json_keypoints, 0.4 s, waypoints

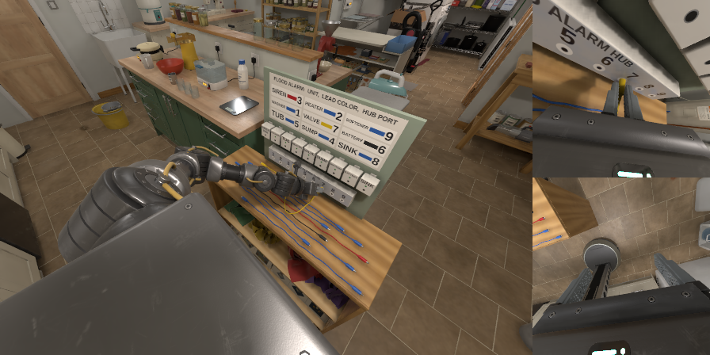R 393 -383 441, 0 0 -100, 0 -100 0, 110. L 624 312 93, 79 -26 -56, 7 -86 50, 11. Base. Head 48 47. Camera 105 59 744, 46 51 -73, 74 -67 0
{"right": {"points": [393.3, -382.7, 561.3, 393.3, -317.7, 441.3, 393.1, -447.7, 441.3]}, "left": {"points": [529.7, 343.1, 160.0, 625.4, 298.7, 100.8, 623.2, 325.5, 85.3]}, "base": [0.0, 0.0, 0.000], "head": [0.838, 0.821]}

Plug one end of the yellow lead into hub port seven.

{"right": {"points": [391.7, -382.6, 562.3, 391.8, -317.6, 442.3, 391.7, -447.6, 442.3]}, "left": {"points": [523.3, 345.4, 163.7, 619.6, 294.7, 108.1, 616.3, 334.5, 85.2]}, "base": [-0.1, 0.0, 0.001], "head": [0.835, 0.821]}
